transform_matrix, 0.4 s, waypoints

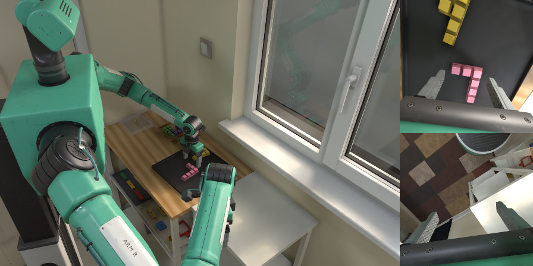R 440 -235 293, 0 0 -100, 0 100 0, 110. L 491 333 60, 0 1 -100, 50 -86 -1, 80. Base. Camera 231 -841 1129, 20 77 -60, 97 -25 0
right matrix: -1.000 -0.001 -0.002 0.440 -0.001 1.000 -0.004 -0.235 0.002 -0.004 -1.000 0.293; gripper: 0.110
left matrix: 0.865 0.502 -0.001 0.491 0.502 -0.865 0.011 0.333 0.004 -0.010 -1.000 0.060; gripper: 0.080
base: 0.000 0.000 0.000

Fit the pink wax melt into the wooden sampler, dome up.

right matrix: -1.000 -0.002 -0.002 0.440 -0.002 1.000 -0.005 -0.235 0.002 -0.005 -1.000 0.294
left matrix: 0.869 0.495 -0.001 0.489 0.495 -0.869 0.010 0.332 0.004 -0.009 -1.000 0.029
base: 0.000 0.000 -0.001
